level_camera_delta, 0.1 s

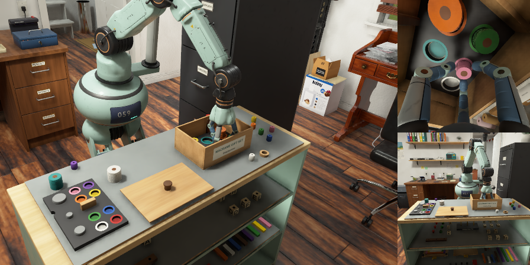R 120 650 1018, 1 100 0, 66 -1 -75, 38, tips 0 -27 147, 23 13 147, -24 14 146. Base. Camera 1506, 3 52 85, 100 -6 0

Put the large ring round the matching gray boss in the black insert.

R500497500500500500502t500499500i501500500m500501500 B500500500
